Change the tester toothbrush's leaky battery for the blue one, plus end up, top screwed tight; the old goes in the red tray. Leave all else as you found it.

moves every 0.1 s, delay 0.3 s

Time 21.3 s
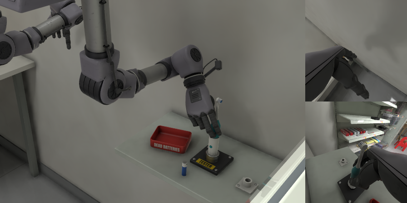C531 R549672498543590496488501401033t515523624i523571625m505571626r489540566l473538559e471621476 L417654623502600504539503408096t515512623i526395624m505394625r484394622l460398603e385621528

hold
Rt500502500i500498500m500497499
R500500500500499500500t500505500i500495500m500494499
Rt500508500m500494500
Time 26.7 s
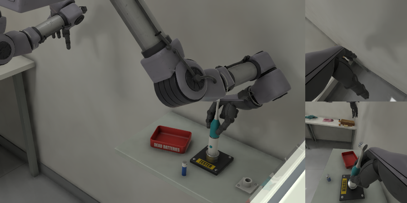C531 R548671497462590481454500589022t514528624i522564625m505567625r488543556l472540551e516606445 L417655622502600504539503408096t515512623i526395624m505394625r484394622l460398603e385621528

R502500500500513499500t499497500i500503500m500504500
R502500499500522499500t500495500i500505500m500505500r500498504l500499503
R501500496500538500500t500495499i501506500m500503500r500497506l501498505
R500501496500552500500t501498500i500503500r500498507l501498506
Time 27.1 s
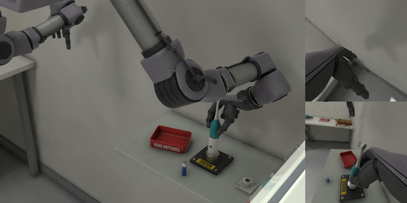C531 R548671498461590482459500591026t514526624i522566625m505568625r488543556l472540551e516605443 L417655623502600504539503408096t515512623i526395624m505394625r484394622l460398603e385621528

R499501495500555500500m500498500r500499506l500499505
R498501497500550500500r500500504l500499504
R498500498501546500500r500500503
R497499499501542499500t500501500
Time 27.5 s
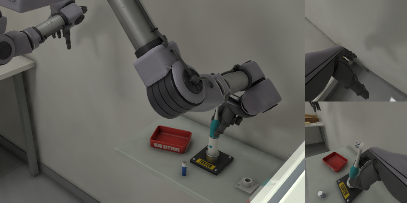C531 R549671497458591506518501598035t514522624i523572625m505573625r489540562l473538556e512598424 L417655622502600504539503408096t515512623i526395624m505394625r484394622l460398603e385621528

R497499499501540499500
R497500500501539499500
R497500500500539499500
R496500500500541499500
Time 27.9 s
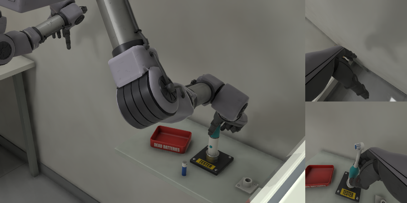C531 R549671497471591530574502568033t515522624i523571625m505571625r489540566l473537559e498595410 L417655622502600504539503408096t515512623i526395624m505394625r484394622l460398603e385621528

R497501500500543499500
R497501500500551499500
R497501502499557499500
R496501503499561499500
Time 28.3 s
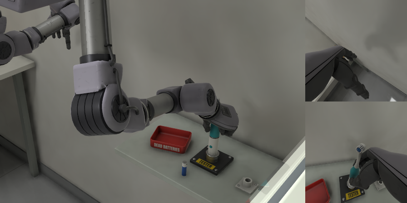C531 R549671497492591542599501517033t515523624i523571625m505571625r489540566l473537559e476605415 L417655623502600504539503408096t515512623i526395624m505394625r484394622l460398603e385621528

R497500503499562499500
R498500503499562500500
R498500504499562500500
R499499505499561500500
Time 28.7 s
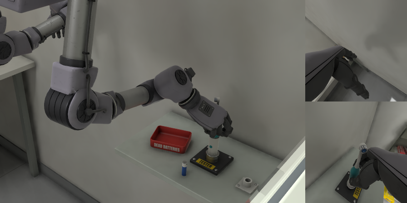C531 R549671497524591534580501441033t515523624i523571625m505571625r489540566l473537559e457616438 L417654623502600504539503408096t515512623i526395624m505394625r484394622l460398603e385621528

R499499505499558500500
R500498504498546501500
R500499502498531501500
R499499500499516501500
